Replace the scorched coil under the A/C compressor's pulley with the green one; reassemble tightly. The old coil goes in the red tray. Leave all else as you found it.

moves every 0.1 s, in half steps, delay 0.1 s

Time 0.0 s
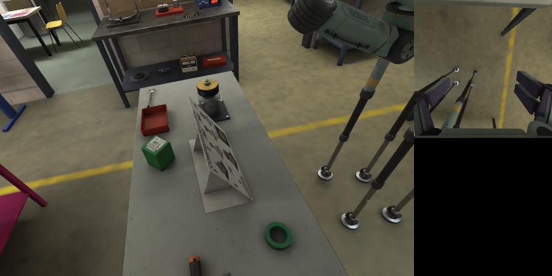C544 R599594498492600497478501598120e565548419

hold
B501498501
B502494505
B504488510
B507481515
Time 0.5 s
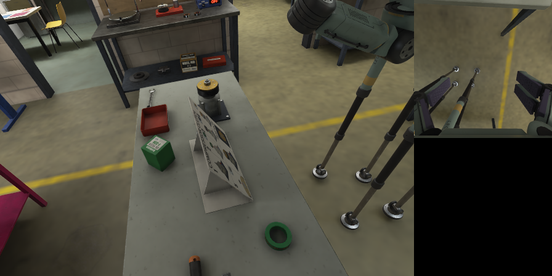C544 R598594498492600497477501597120e565548419

B509475519
B511471522
B512467525
B514463529
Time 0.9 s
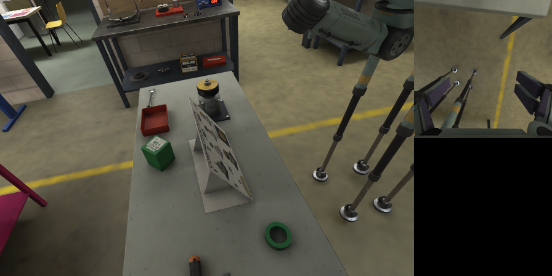C544 R590594503492600497472501596120e562548421

B515461531
B515460532
B515459532
B515460531
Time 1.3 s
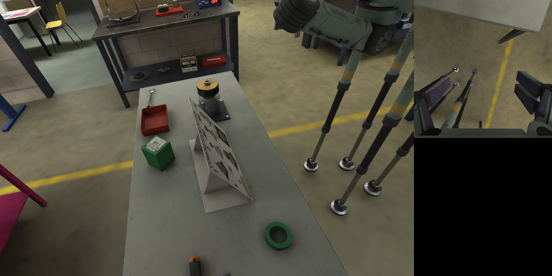C544 R576594508493600496463501593120e557548425

B516460531
B515463529
B513466527
B510471523
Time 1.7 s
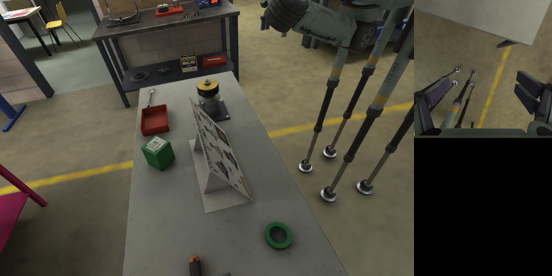C544 R563595513493600496455501589120e551548428

B509475520
B507480515
B505486511
B503492506
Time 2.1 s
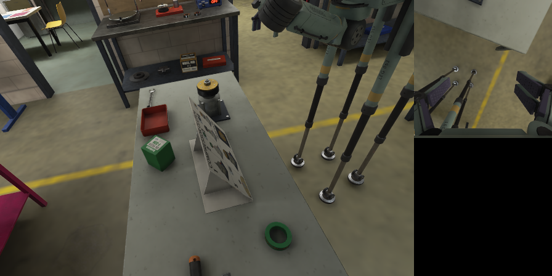C544 R555595515494600495450501587120e547548430

hold
hold
hold
hold
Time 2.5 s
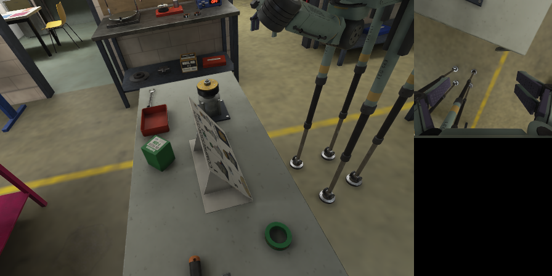C544 R554594515494600495449501586120e546548430

hold
R493500493496506501460
R484500485492514501460
R473500477489522502460
R468500472488526502460
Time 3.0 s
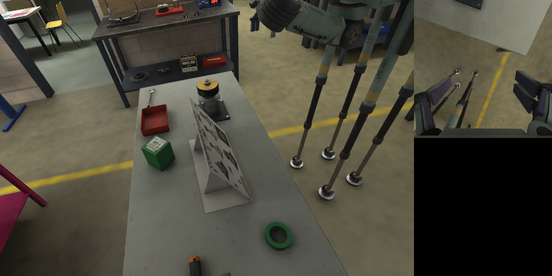C544 R552594514493599493454503589114e546548430

R465500468483530503460
R463500467481532503460
R461500467483532505460e507494493
R461500465483532505460e518480487
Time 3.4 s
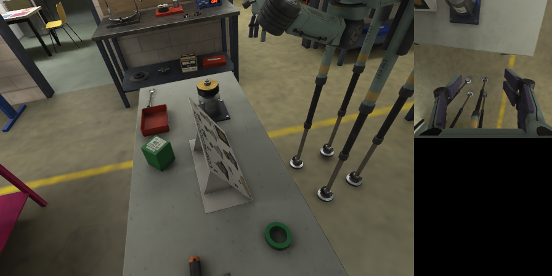C544 R545594507489598484474513596079e546550429

R463498465483532503463e516486489
R461498467483532503500e508500489
R461500467483532505500e514490488
R461500467481532505500e523476486
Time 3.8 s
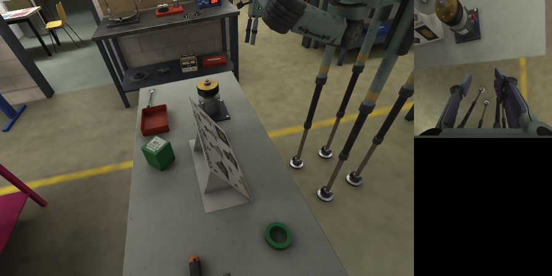C544 R536594500481595475497525597042e548549426

R463498467481532505500e519484485
R461498467483534503500e513500482
R461500465483534503500e510510479
R461500467483532503500
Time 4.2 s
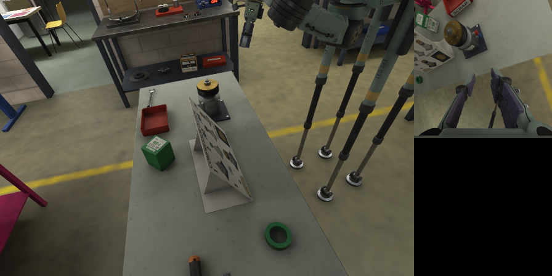C544 R528594493472591469519537591033e552546422

R461500467481532505500
R461500467481532505500
R461498467483534503500
R463498467483534503500
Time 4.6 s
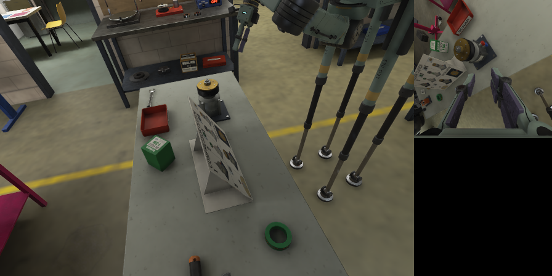C544 R520594486461585465538550578033e554548418

R461500467483532503500
R463500467483532503500
R464498472485530504500
R468498474485528504500
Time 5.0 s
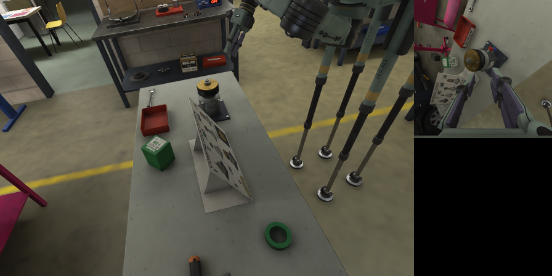C544 R511594479451580465554559560033e559550411

R477498480489520504500
R484500485491514503500
hold
hold
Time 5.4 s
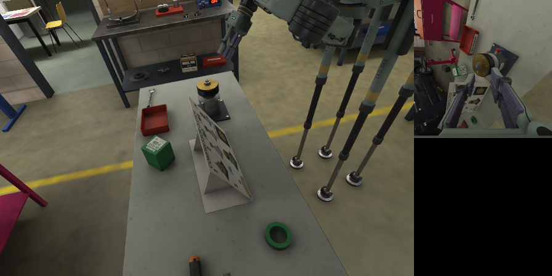C544 R506594474444576467561565545033e563551407

R500500500
hold
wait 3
R494502497501508496500
R489506494500514490500
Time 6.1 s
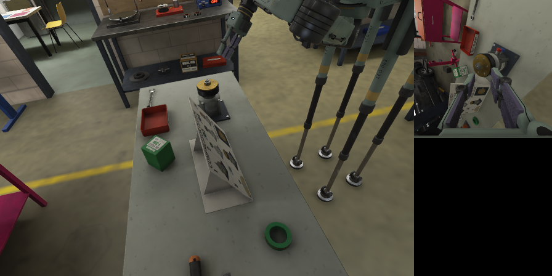C544 R506594474444576467562565545033e563551407

R484508489501520484500e510526479
R482510487501526482500e510534477
R478510484500530478500
R476510486500532478500
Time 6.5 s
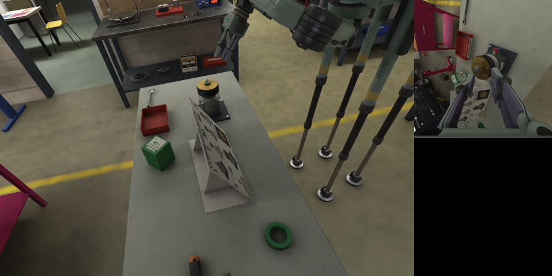C544 R503595472448582475574558535033e565556403

R478510486500530478500
R478510484500530478500
R478510484502532478500
R476512484502532478500
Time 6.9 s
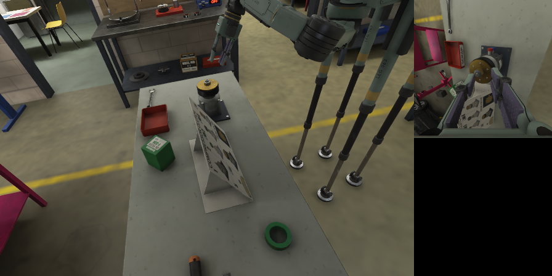C544 R497598468460591487590542514033e566562400

R476512484500532478500
R478510484500532478500
R478510484500530478500
R478510484500530478500e484500513
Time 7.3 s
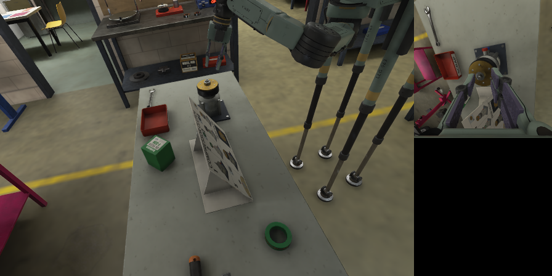C544 R493600465472596495596528494033e565565400

R480510486499530480500e487484516
R482508487499526482500e487488514
R486504489498520486500e485496514
R491504492500514490500
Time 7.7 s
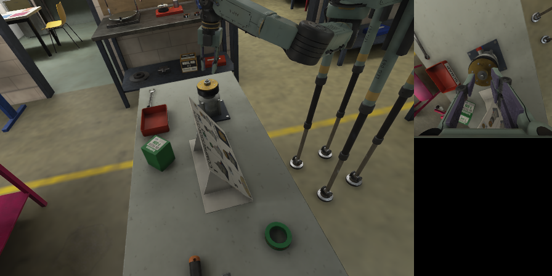C544 R488602462488599499595511472033e560564404

R495502495
hold
R500500500
hold
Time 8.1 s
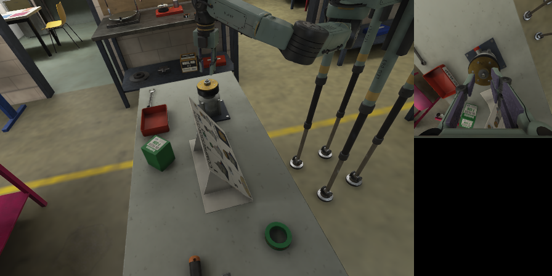C544 R487602461492600500594508468033e559564405

hold
hold
hold
R495514493501502494493
R492528486500504490500e493498507
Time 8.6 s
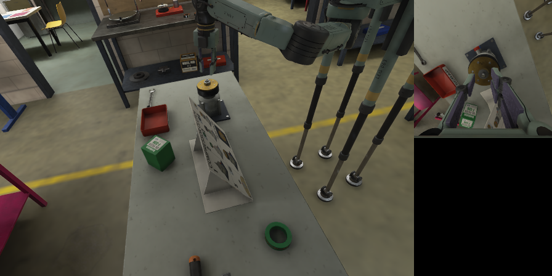C544 R487603461492600500594508468033e560564405

R490536486500504488500e497486508
R492530488500504490500
R495526491
R499522496
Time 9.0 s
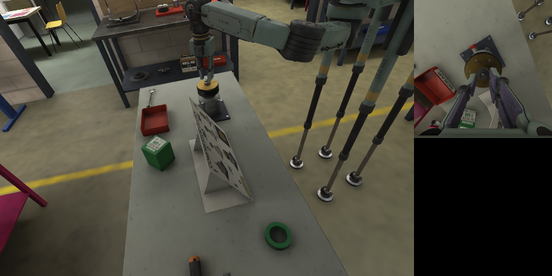C544 R485609458500600500594500465026e558563406

hold
hold
R500500500
R500500500500500500474
hold
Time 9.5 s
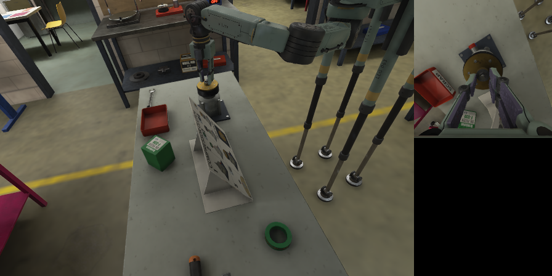C544 R485612458500600500594500465026e558565406

hold
hold
hold
hold
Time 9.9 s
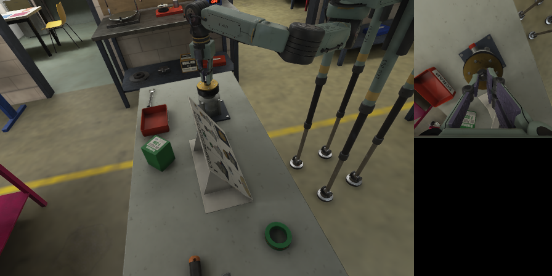C544 R485612458500600500594500465015e558565406

hold
hold
R500500500500490500500
R500500500500474500500
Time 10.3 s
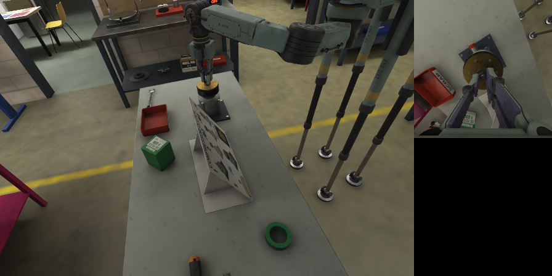C544 R485612458500600500594500465014e558565406

R502500500500470500500
hold
R500500500
hold
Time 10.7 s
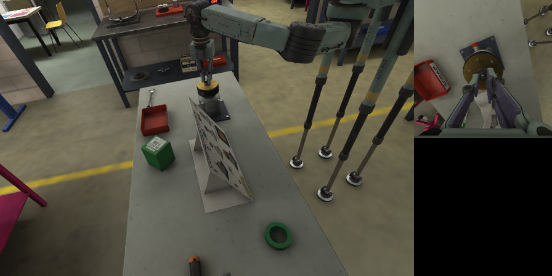C544 R485612458500600500598500479014e558564406

hold
R500500500500476500500
R502500500500448500500
R502500500500422500500
R504500501500404500500
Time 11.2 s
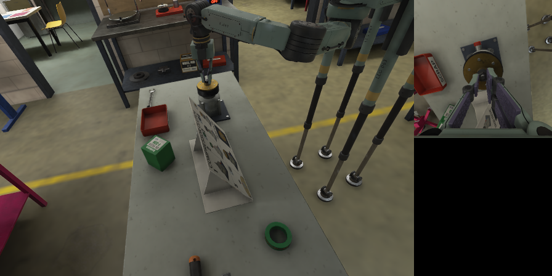C544 R486612458500600500600500497014e559563406

R504500501500396500500
R504500503500392500500
R504500503500390500500
R501500504500390500500
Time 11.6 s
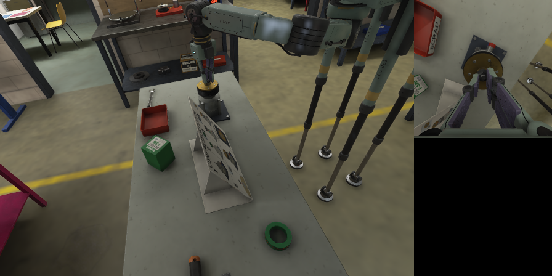C544 R486612458500600500576500565014e560559406

R501500504500392500500
R501500504500392500500
R499500504500394500500e500500500
R499500504500392500500
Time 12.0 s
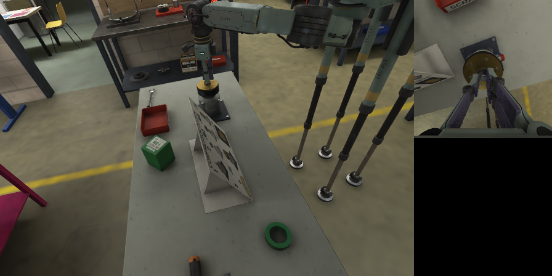C544 R487611458500600500505500600014e561553408

R499500504500394500500e500496502
R497500504500392500500e496508499
R497500504500392500500
R498500502500394500500e499494504
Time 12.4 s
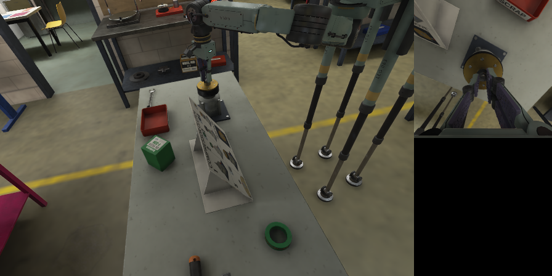C544 R486611459500600500431500573014e560554408

R498500502500394500500e496508499
R496500501500392500500
R496500501500390500500
R496500499500396500500e503480509
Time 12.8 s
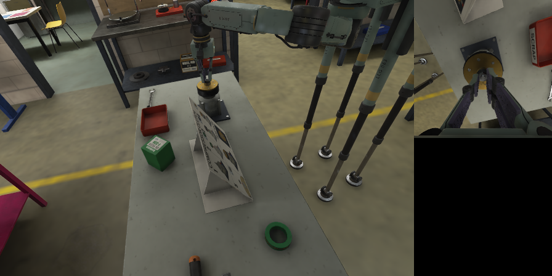C544 R486611460500600500400500503014e560554408

R498500500500426500500
R500500500500456500510
R500500500500480500509
hold
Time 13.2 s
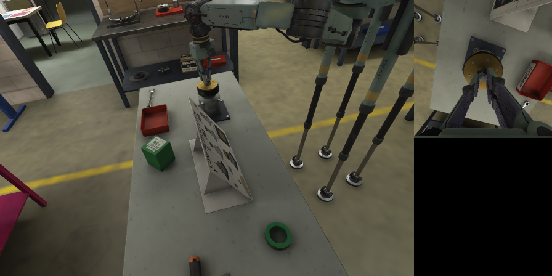C544 R485611460500600500415500447017e561550410

hold
hold
hold
R502500500500538500500
R502500500500576500500
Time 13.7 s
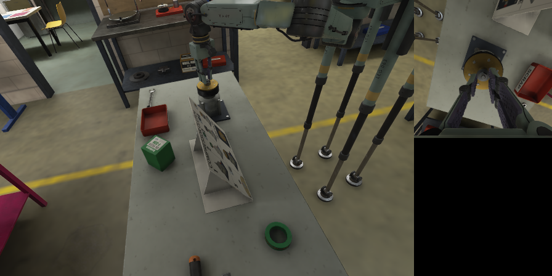C544 R485611459500600500416500446023e561550410

R502500500500596500500
R502500500500606500500
R504500499500612500500
R505500497500614500500
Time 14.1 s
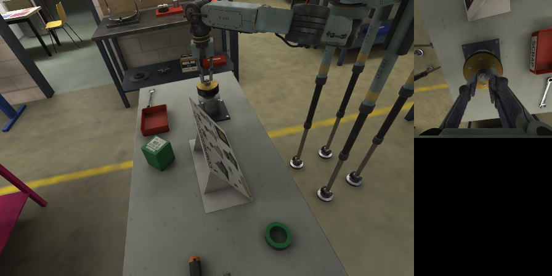C544 R486611460500600500400500509023e560554408

R503500496500614500500
R500500498500612502500
R500500498500610502500e493530495
R500500498500612500500
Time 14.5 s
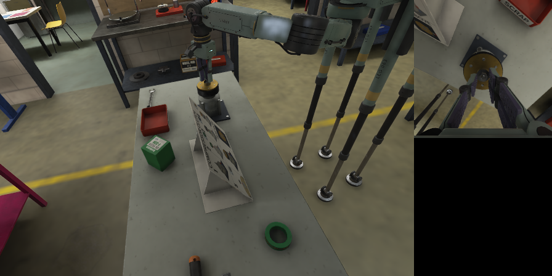C544 R486611459500600500440500580023e559559406

R500502498498612500500
R498500498498612500500
R498500498500614500500
R498500498500610500500
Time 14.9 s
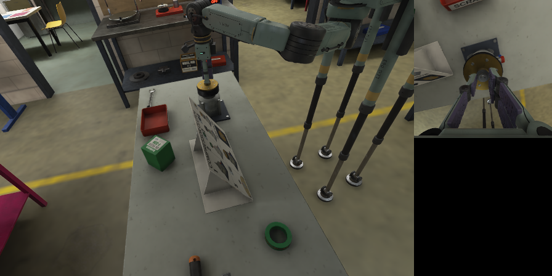C544 R486611459500600500519500598023e558564406

R498500498500610500500
R498500500500614500500e500494502
R498502502500612500500
R500500502500612500500
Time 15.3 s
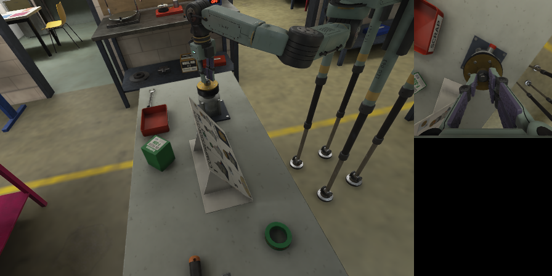C544 R486611458500600500585500552023e558566406

R500500502500614500500
R498500500500614500500e498502502
R498500500498612500500e501480504
R500500500498610500500
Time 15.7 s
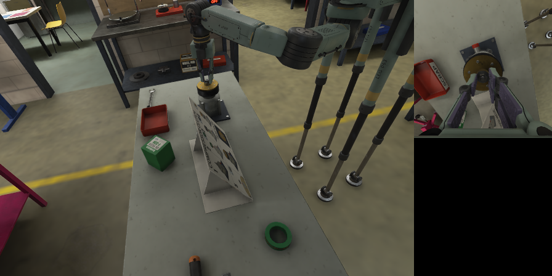C544 R485611458500600500596500472023e557568406

R502500502500612500500
R500500502502612500500
R500500500500602500500e502490500
R500500500500588500487e504478503
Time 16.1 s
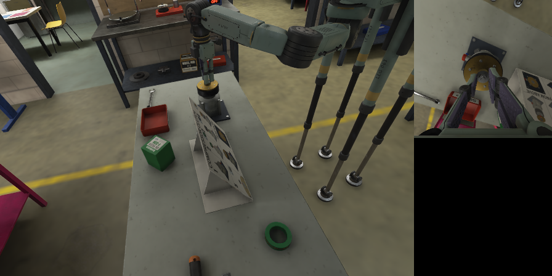C544 R485611459500600500536500407023e557567406

R500500500500550500500
R500500500500512500500
R500500500500478500500
R500500500500452500500
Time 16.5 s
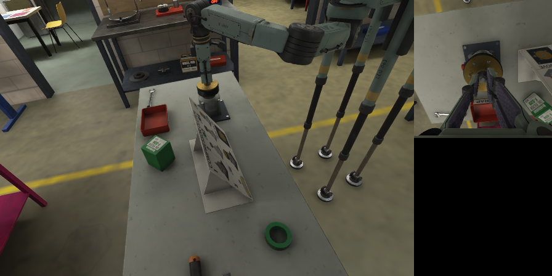C544 R486611459500600500506500400015e558565406

R500500500500422500500
R500500500500400500500
R500500500500392500500
R500500500500390500500
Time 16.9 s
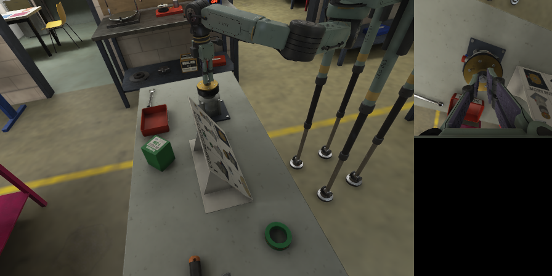C544 R486611459500600500556500417015e558563406

R500500500500390500500
R500500500500390500500
R500500500500386500500
R500500500500390500500
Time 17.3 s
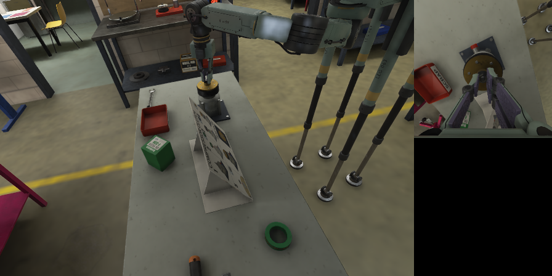C544 R486611459500600500599500485015e559558407

R500500500500390500500
R500500500500388500500e502492502
R500500500500390500500e500500500
R500500500500390500500e500498500
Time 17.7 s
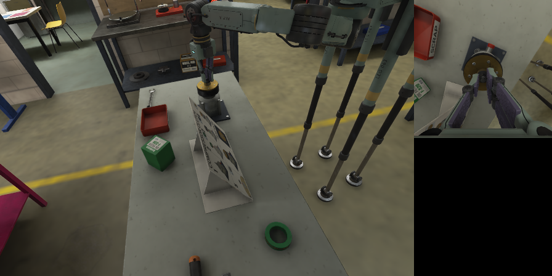C544 R486611459500600500578500562015e560554408

R500500500500390500500e498508498
R500498500500390500500
R500498500500388500500e502494502
R500498500500386500500e498504500
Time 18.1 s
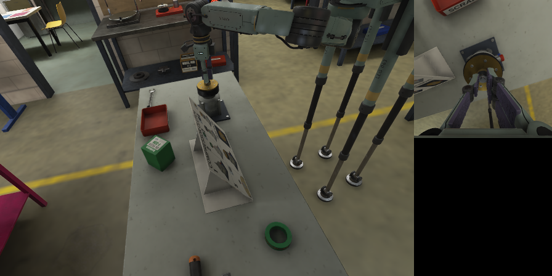C544 R486611459500600500509500600015e560554408

R500498500500388500500
R500498500500390500500e500502498
R500498500500388500500e498506498
R500498500500388500500
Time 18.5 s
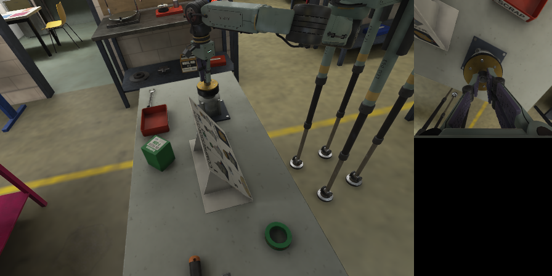C544 R486611459500600500432500574015e560554408

R500498500500388500500e500496502
R500498500500390500500e498506500
R500498500500388500500
R500498500500394500500
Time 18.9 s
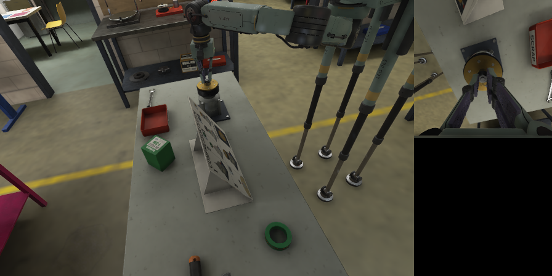C544 R486611459500600500400500501015e560554408

R500498500500424500500
R500500500500454500510
R500500500500480500508
hold
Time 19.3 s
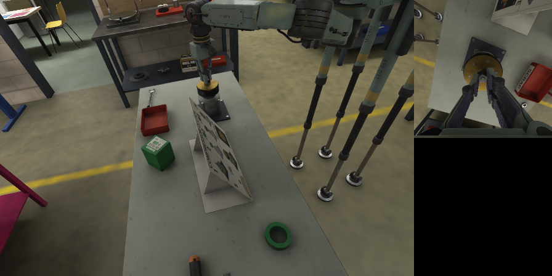C544 R486611459500600500416500445015e561551409

hold
hold
hold
R500500500500538500500
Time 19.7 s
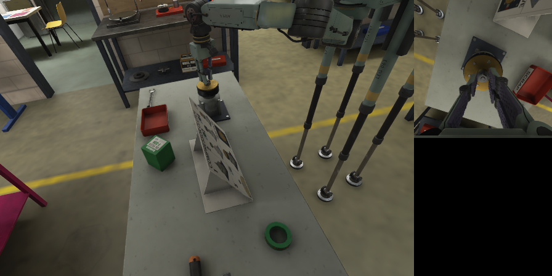C544 R485611459500600500418500443023e561550409

R500500500500576500500
R500500500500596500500e493528491
R500500500500606500500
R500500500498610500500
